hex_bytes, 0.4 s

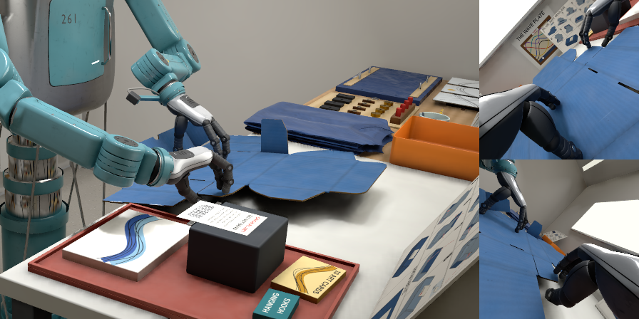R -10 448 1112, 47 81 36, 64 -59 49, 32, tips 15 24 124, 21 70 125, 4 70 125. L -46 464 1363, 18 98 -8, -89 20 40, 90, tips 15 6 124, 21 -99 125, 4 -99 125. Base. Camera 1281, 3 32 95, 100 -9 0

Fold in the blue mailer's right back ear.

87F8D78CE7978037F9AA48008008008008008008008008008018077FB8578117FA0FC8008008008008008008007F0800800800800
